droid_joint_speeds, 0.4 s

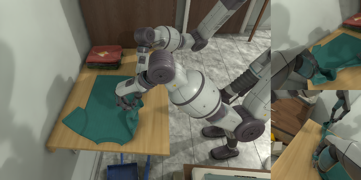R joints 44 16 -22 108 47 -88 -34, 628 -25 799, 0 0 -100, 35 94 0, 16, tips 23 44 150, 29 78 152, 6 83 153. L joints 47 13 -3 115 18 -98 1, 712 218 917, 1 0 -100, -98 18 -1, 0, tips 21 -53 151, 30 -70 155, 6 -62 151. Torso joints 464. Base. Camera 690 684 1491, -1 -69 -72, -99 8 -7

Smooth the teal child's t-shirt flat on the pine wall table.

[0.00, 0.00, 0.00, -0.01, 0.00, 0.01, 0.00, 0.92, -0.003, -0.012, 0.006, 0.000, 0.003, 0.003, 0.000, -0.006, 0.002, 0.00, 0.00, 0.00, 0.00, 0.00, 0.00, 0.00, 1.00, 0.000, 0.000, 0.000, 0.000, 0.000, 0.000, 0.000, 0.000, 0.000, 0.000, 0.000, 0.000, 0.000]
